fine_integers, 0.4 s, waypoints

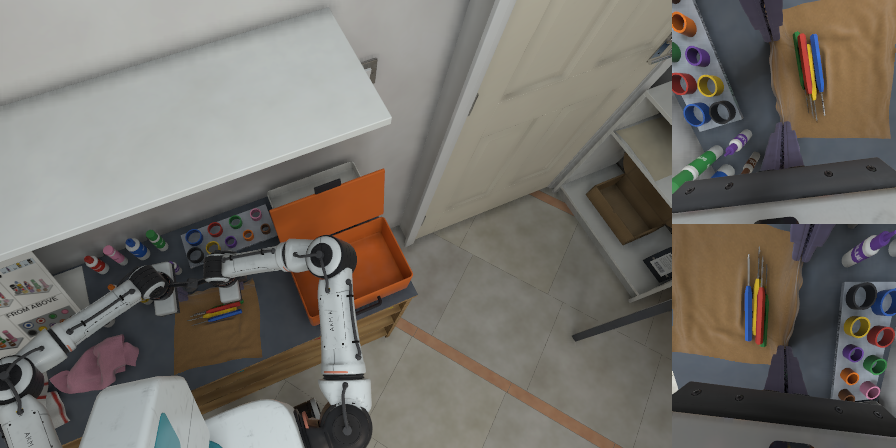R 499 -100 43, 12 -2 -99, 98 -16 13, 2. L 526 56 51, 13 -3 -99, -98 16 -13, 2. Base. Camera 63 -234 1281, 38 -15 -91, -38 -93 -1
49922,-9994,4268,23181,19664,1207,220,52631,5610,5119,-19812,23280,-1579,219,0,0,0

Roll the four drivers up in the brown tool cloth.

47760,-9647,5410,22166,19103,2515,306,49795,5995,6289,-19317,22371,-2989,300,-12,1,0
